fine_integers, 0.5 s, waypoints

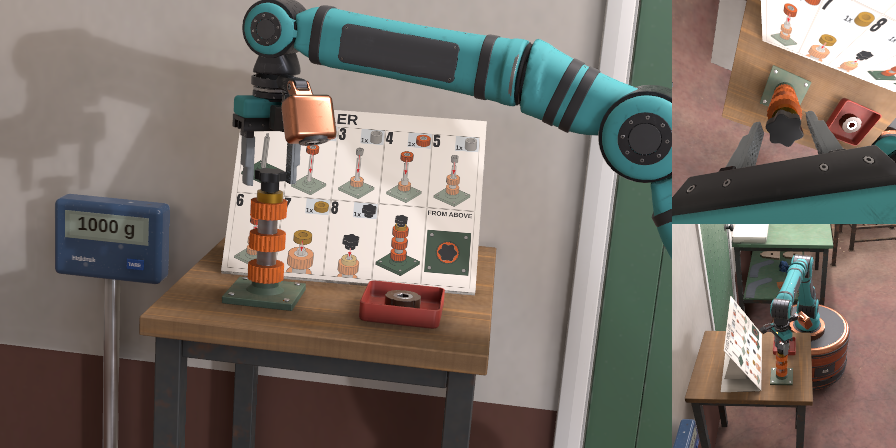R 906 184 193, 0 0 -100, -53 -85 0, 60. Base. Camera -6 1515 528, 49 -83 -24, -85 -52 6
90605,18362,19258,-30181,8638,-64,5984,0,0,0

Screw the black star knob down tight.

90586,18359,19301,-30184,8674,-55,3186,4,-41,2
